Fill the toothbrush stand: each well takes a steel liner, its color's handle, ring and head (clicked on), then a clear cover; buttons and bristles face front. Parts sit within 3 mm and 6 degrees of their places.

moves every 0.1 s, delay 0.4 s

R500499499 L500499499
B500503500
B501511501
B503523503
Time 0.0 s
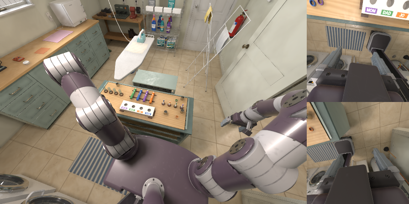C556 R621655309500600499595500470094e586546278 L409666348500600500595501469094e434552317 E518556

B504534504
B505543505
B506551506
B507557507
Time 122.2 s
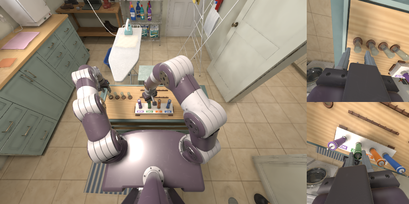C560 R492673354493599512585500553025e518559313 L396686386500600500600500500045e421591334 E500560

R501499499
hold
hold
hold
R501499499500500500521
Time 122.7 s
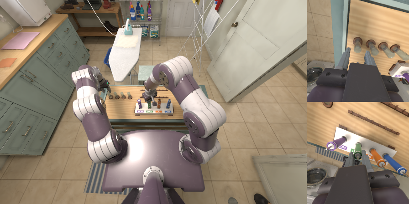C560 R492674355493599512585500553025e518560314 L396686386500600500600500500045e421591334 E500560

hold
hold
hold
hold
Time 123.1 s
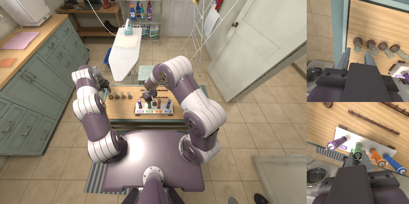C560 R493674354493599512585500553025e518560313 L396686386500600500600500500045e421591334 E500560

R501494499
R502486499
R505476499
R510468500500501500500
R522471505499502500500
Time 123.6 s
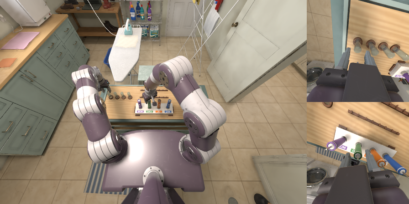C560 R493674355493599512585500553046e518560313 L396686386500600500600500500045e421591334 E500560

R536481509499503500497
R546492512498505500497
R551500513498506499500
R551504513498506499500
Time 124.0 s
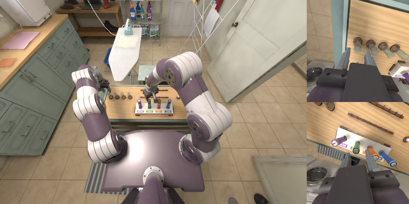C560 R496662355493599512585500552046e522554309 L397686386500600500600500500045e421591334 E500560

R551506512498507499500
R552508512498508499500
R552509512498508499500
R552509512499508498500
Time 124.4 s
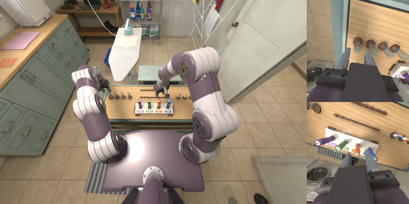C560 R512659360493599510588501547043e532551311 L396686386500600500600500500045e421591334 E500560

R552510512498508498497
R552510512498508499500
R552509512499509499500
R552509512499509498500
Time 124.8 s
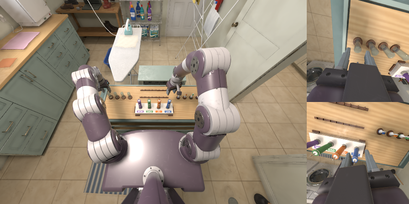C560 R534663366494600507593503537043e542553316 L396686386500600500600500500045e421591334 E500560

R551509512498508498500
R551509512498508498500
R551510512499508498500
R551510512499508498500
